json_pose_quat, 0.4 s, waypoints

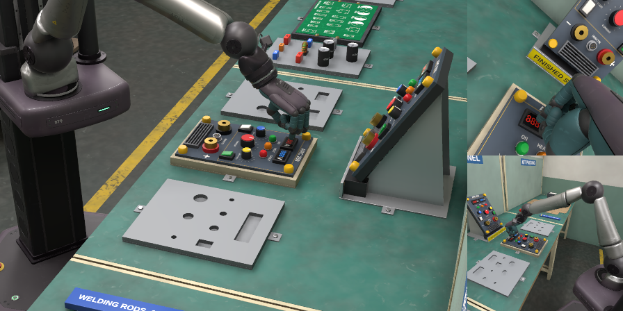R 605 317 54, 0 0 -100, 80 60 0, 0, tips 21 44 80, 17 50 125, 6 44 74, -10 40 66, -22 39 59. Base. Camera 1745 -599 870, -71 48 -51, 56 83 0
{"arm": {"position": [0.605, 0.317, 0.054], "rotation": [0.001, -0.447, -0.895, 0.001], "gripper": 0.000, "thumb": [0.021, 0.044, 0.080], "index": [0.017, 0.050, 0.125], "middle": [0.006, 0.044, 0.074], "ring": [-0.010, 0.040, 0.066], "little": [-0.022, 0.039, 0.059]}, "base": [0.000, 0.000, 0.000]}

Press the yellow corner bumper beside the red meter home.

{"arm": {"position": [0.601, 0.358, 0.059], "rotation": [-0.001, -0.446, -0.895, 0.001], "index": [0.017, 0.049, 0.125]}}
